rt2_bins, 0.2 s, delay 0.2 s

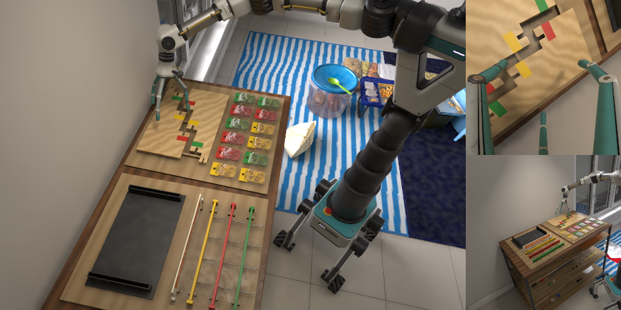R 455 -754 84, 29 17 -94, 84 -51 17, 167, tips 0 -91 200, 78 45 200, -78 45 200. Base. Camera 1006 79 1020, -47 -40 -79, -68 73 4

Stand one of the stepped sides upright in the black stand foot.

0 128 129 118 128 128 128 12 128 128 128 128 128 128 128 128 128 128 128 128
